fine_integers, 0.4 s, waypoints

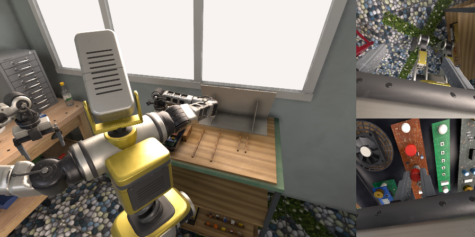R 374 -342 76, 0 0 -100, 53 -85 0, 19. L 290 230 278, 0 0 -100, 0 -100 0, 110. Base. Camera -480 136 768, 68 -48 -56, -60 -80 -5
37442,-34171,7648,-30186,-8662,-28,1881,28978,22959,27832,31416,21,49,11000,0,0,0

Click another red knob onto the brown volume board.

37468,-34213,6422,-30191,-8663,-43,0,28975,22959,27832,31427,11,74,11000,-2,-4,-3
